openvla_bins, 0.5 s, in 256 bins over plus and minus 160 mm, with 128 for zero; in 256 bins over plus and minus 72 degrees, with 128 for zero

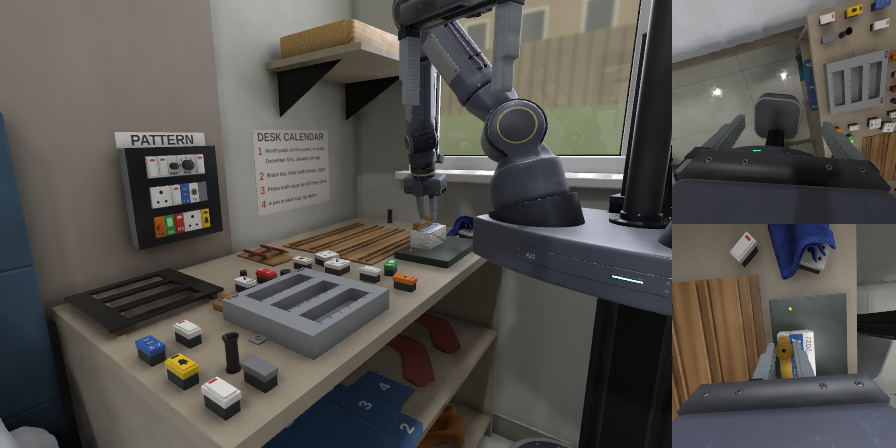R 269 -26 1085, 19 89 41, 78 11 -61, 24. L 123 -146 397, 3 98 21, -54 -16 82, 110. Base. Camera 1093, -3 -98 -21

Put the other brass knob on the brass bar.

129 132 129 128 128 128 44 128 128 128 128 128 128 255 128 128 128
